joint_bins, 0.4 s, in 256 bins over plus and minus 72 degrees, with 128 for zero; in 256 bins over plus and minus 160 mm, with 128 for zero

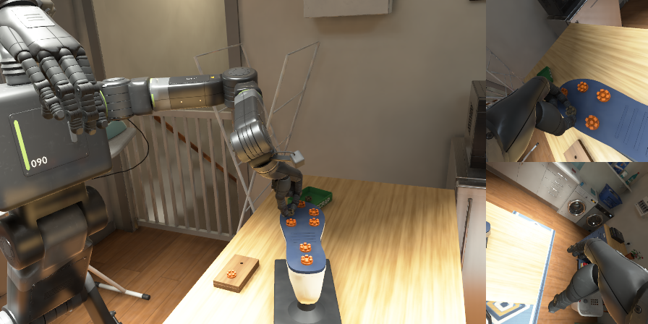R joints 116 37 -72 96 -97 103 -123, 441 -153 1359, 0 0 -100, 100 0 0, 96, tips 15 -12 123, 21 106 124, 4 106 125, -13 107 122, -28 104 102. L joints 91 46 -102 97 66 -107 138, 457 327 1017, 1 -1 -100, -4 -100 1, 8, tips 15 -31 124, 16 -62 125, 6 -45 63, -10 -43 56, -22 -42 51. Torso joints 381. Base. Camera 949 -422 1480, -60 72 -35, 78 62 -6

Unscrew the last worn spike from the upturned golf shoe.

129 128 128 128 128 128 128 255 128 128 128 128 128 128 128 128 128 128 128 128 128 128 128 134 123 119 118 143 127 146 29 124 140 131 126 118 131 128 128 128 129 129 128 128 128 128 127 128 128 128
